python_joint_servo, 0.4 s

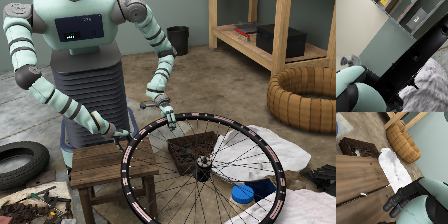R joints 92 16 -113 68 -44 13 90, 439 103 338, 5 12 -99, -34 94 10, 18, tips 13 24 105, 18 54 106, 3 55 105. L joints 6 32 -16 113 121 46 -114, 506 296 433, 50 11 -86, -84 -18 -51, 0, tips 13 -37 102, 18 -41 104, 5 -39 102. Torso joints 7. Camera 1664 35 1116, -87 19 -45, 24 97 -6
right.servo_j([1.611, 0.279, -1.975, 1.185, -0.773, 0.224, 1.570])
right.gripper.move(0.018)
right.move_thumb(0.013, 0.024, 0.105)
right.move_index(0.018, 0.054, 0.106)
right.move_middle(0.003, 0.055, 0.105)
left.servo_j([0.112, 0.552, -0.282, 1.980, 2.104, 0.810, -1.984])
left.gripper.move(0.000)
left.move_thumb(0.013, -0.037, 0.102)
left.move_index(0.018, -0.041, 0.104)
left.move_middle(0.005, -0.039, 0.102)
torso.move(0.007)

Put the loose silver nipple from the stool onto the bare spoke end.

right.servo_j([1.677, 0.147, -2.035, 1.079, -0.849, 0.489, 1.434])
left.servo_j([0.138, 0.597, -0.247, 2.090, 2.162, 0.885, -2.088])
left.move_thumb(0.017, -0.056, 0.092)
left.move_index(0.016, -0.022, 0.093)
left.move_middle(0.004, -0.035, 0.100)
